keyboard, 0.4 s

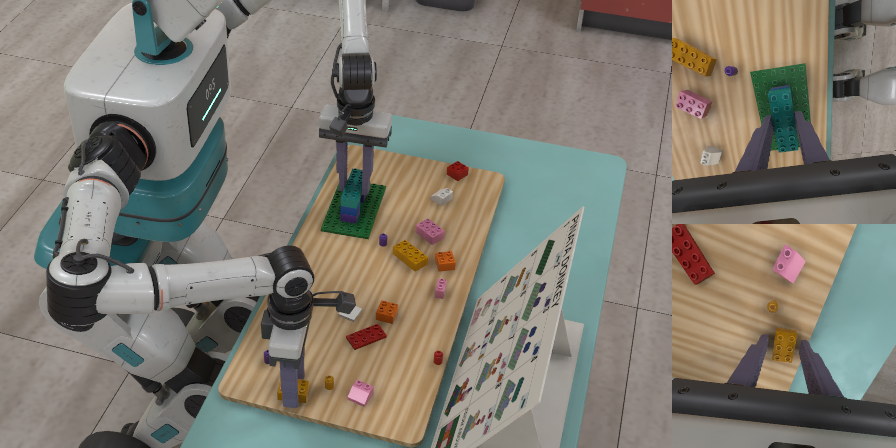R -71 1315 1097, 0 100 0, -14 0 -99, 49. L 34 1272 1563, 0 100 0, -97 0 24, 34. Base. Camera 1348, 0 66 75, 100 0 0

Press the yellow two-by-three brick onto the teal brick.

R> x29 L> z12
